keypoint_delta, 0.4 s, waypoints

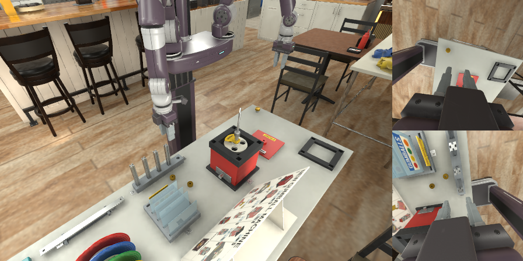R -131 555 642, 1 100 0, -67 0 74, 40. L 435 451 1074, 0 100 0, 72 0 -69, 30. Base. Camera 772, -2 64 77, 100 2 0

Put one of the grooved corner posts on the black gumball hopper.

R485530502498500500498500500 L499500499503500503503501503 B499501500
